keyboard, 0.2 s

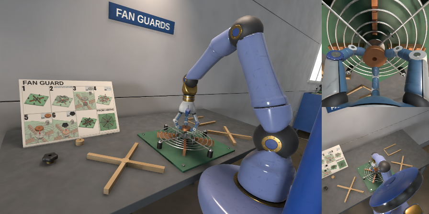R 163 312 806, 5 100 -2, -77 5 63, 46, tips 0 -33 138, 26 15 132, -25 15 132. Base. Camera 395, 3 25 97, 99 -10 0

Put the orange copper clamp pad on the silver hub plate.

> d1 w1 i1 x15
